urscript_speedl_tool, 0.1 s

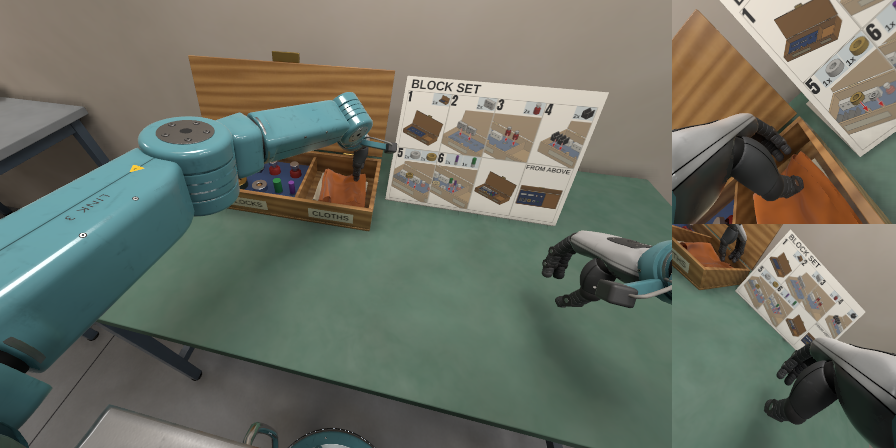R 342 363 201, 0 100 0, 21 0 98, 34, tips 15 22 124, 21 71 125, 4 72 125. L 58 418 569, 1 100 4, -18 4 -98, 35, tips 15 -22 124, 21 -72 125, 4 -72 125. Base. Head 12 48. Camera 492, 0 74 67, 100 0 0

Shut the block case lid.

speedl(in_tool([0.000, 0.000, 0.000, 0.00, 0.00, 0.00]), a=5) # right
rq_move(163) # right
set_thumb([0.000, 0.000, 0.000]) # right
set_index([0.000, 0.000, 0.000]) # right
set_middle([0.000, 0.000, 0.000]) # right
speedl(in_tool([-0.034, 0.023, -0.129, 0.20, 0.05, -0.01]), a=5) # left
rq_move(160) # left
set_thumb([0.000, 0.000, 0.000]) # left
set_index([0.000, 0.000, 0.000]) # left
set_middle([0.000, 0.000, 0.000]) # left
set_base([0.000, 0.000, 0.00])
set_head([0.00, 0.00])
